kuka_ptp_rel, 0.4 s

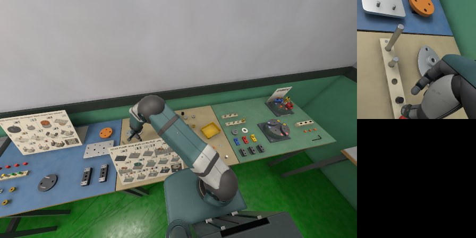R joints -39 56 93 11 0, 492 366 79, -23 -18 -95, 75 59 -30, 12, tips 15 28 124, 15 66 125, 6 44 74. Torso joints 777. Base. Camera 13 159 900, 59 -12 -80, -20 -98 0

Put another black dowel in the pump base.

PTP_REL {A1 0.03, A2 3.35, A3 -1.93, A4 -1.19, A5 -0.24}
GRIP(11.9)
